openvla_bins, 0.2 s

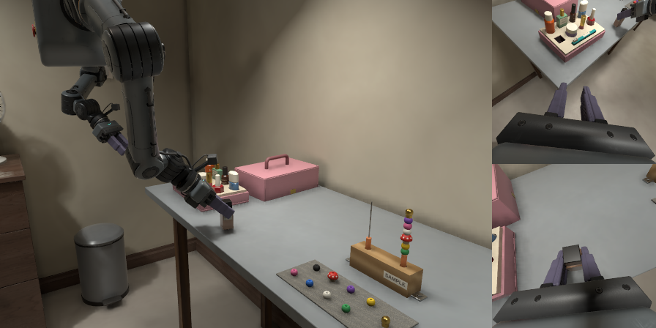R -54 127 1058, 70 59 39, 31 24 -92, 29. L -437 -52 1393, 69 72 -8, -35 25 -90, 29. Base. Camera 453, -1 -97 -26

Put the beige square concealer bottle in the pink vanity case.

124 105 132 128 124 127 1 128 128 128 128 128 128 78 128 128 128
